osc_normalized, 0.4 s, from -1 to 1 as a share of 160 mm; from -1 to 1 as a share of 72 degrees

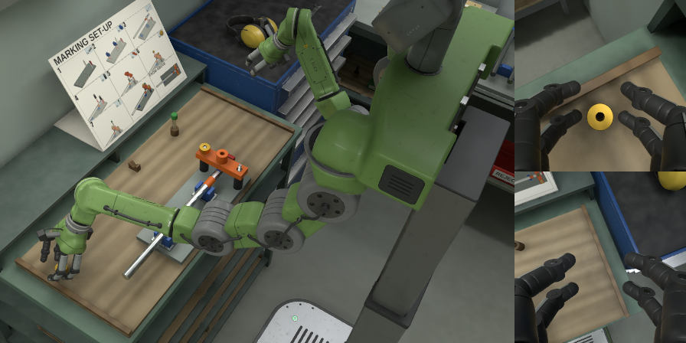R 533 -363 246, 46 -17 -87, -34 -94 0, 52, tips 19 -34 146, 18 35 147, -18 34 146, -18 -34 146. L 648 428 48, 25 44 -87, 88 -48 1, 42, tips 19 29 146, 18 -29 146, -18 -29 147, -18 29 146. Base. Camera -74 878 1315, 28 -60 -75, -86 -51 10

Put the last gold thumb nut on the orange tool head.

[0.000, 0.000, 0.000, 0.000, 0.000, 0.000, 0.17, 0.000, 0.000, 0.000, 0.000, 0.000, 0.000, 0.000, 0.000, 0.000, 0.000, 0.000, 0.000, 0.001, 0.001, -0.066, 0.000, 0.000, 0.000, 0.39, 0.000, -0.001, 0.003, 0.000, -0.007, 0.004, 0.000, -0.017, 0.003, 0.000, 0.012, 0.006, 0.000, 0.000, 0.000]
